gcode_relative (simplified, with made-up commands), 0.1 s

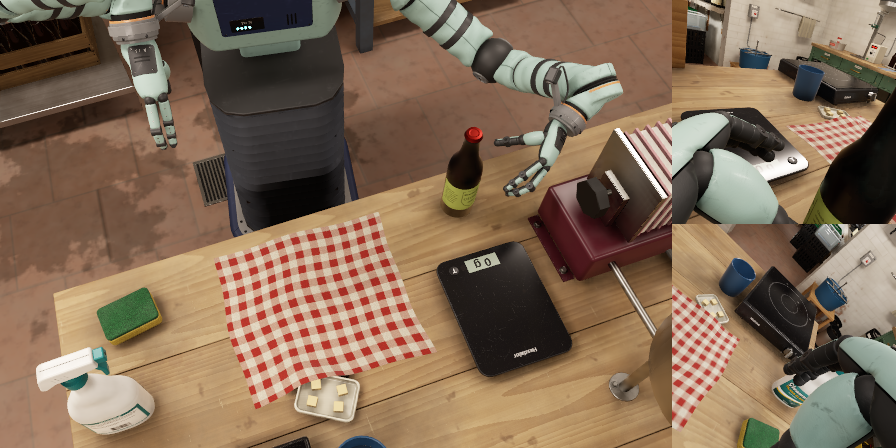R 499 -150 340, 0 -1 -100, 100 0 0, 81, tips 13 -10 103, 18 89 104, 3 90 105. L 540 384 128, -9 -86 -50, -99 10 0, 81, tips 13 10 103, 18 -89 104, 3 -90 105. Base. Camera 1131 18 1073, -49 5 -87, 16 99 -3

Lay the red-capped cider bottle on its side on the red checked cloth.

T2 G91 G1 X-1.5 Y-12.3 Z-6.4
